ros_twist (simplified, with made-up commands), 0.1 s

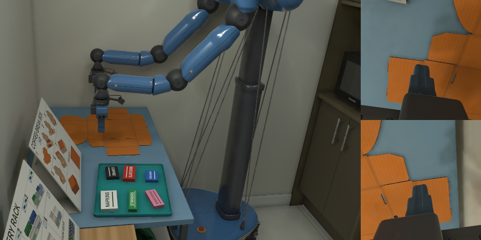R 629 -257 897, 0 0 -100, 0 -100 0, 0. L 627 164 897, 0 0 -100, 0 -100 0, 0. Base. Camera 702 1742 1648, -24 -88 -40, -97 23 9

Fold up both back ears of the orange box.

right_twist: {linear: {x: 0.001, y: 0.000, z: -0.058}, angular: {x: 0.00, y: 0.00, z: 0.00}}
right_gripper: {position: 0.000}
left_twist: {linear: {x: 0.001, y: 0.000, z: -0.059}, angular: {x: 0.00, y: 0.00, z: 0.00}}
left_gripper: {position: 0.000}
cmd_vel: {linear: {x: 0.000, y: 0.000}, angular: {z: 0.00}}
